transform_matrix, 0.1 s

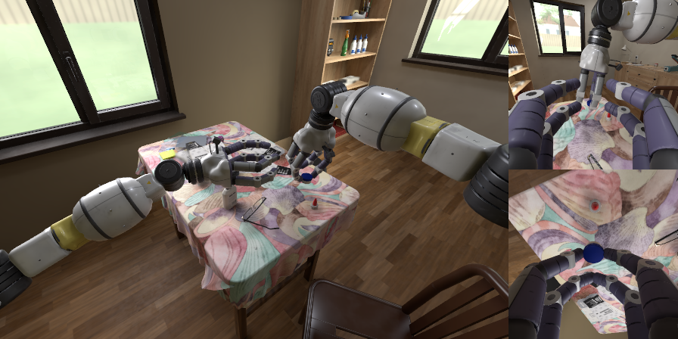R 967 -75 107, 18 11 -98, -50 87 0, 38, tips 30 -31 234, 29 33 235, -29 9 228, -29 -11 227. L 857 69 221, 46 -89 -1, -89 -46 0, 56, tips 29 40 235, 29 -41 235, -29 -40 234, -29 40 234. Camera 159 13 660, 81 12 -57, 15 -99 0
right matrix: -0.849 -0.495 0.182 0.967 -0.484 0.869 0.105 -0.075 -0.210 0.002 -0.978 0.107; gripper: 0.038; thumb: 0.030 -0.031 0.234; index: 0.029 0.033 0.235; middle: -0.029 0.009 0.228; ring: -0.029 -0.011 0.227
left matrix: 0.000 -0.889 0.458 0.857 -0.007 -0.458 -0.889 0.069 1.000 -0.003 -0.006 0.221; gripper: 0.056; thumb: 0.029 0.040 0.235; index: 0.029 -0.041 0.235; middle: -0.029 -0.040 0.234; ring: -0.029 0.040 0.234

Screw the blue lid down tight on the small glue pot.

right matrix: -0.848 -0.496 0.185 0.967 -0.484 0.868 0.109 -0.073 -0.214 0.003 -0.977 0.068; gripper: 0.023; thumb: 0.030 0.001 0.221; index: 0.026 -0.013 0.215; middle: -0.029 -0.012 0.217; ring: -0.029 0.010 0.217
left matrix: -0.002 -0.891 0.454 0.855 -0.003 -0.454 -0.891 0.070 1.000 -0.003 -0.002 0.221; thumb: 0.029 0.041 0.235
